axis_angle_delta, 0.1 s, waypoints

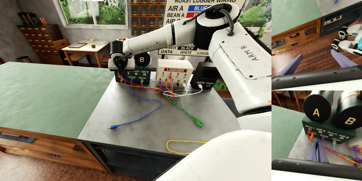R 657 -242 973, 54 -28 -79, -47 -88 -1, 12. L 327 392 1020, 16 -20 -97, -77 -64 0, 128. Base. Head -29 40. Camera 144 -41 1301, 67 -37 -64, -49 -87 0

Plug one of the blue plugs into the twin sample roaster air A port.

right position: 2.8 -2.1 -2.2; rotation: -0.02 -0.04 -1.00 8.7; gripper: 0.0
left position: 0.0 0.0 0.0; rotation: -0.89 0.05 -0.45 0.5
base: 0.0 0.0 0.0
head: 0.5 0.0
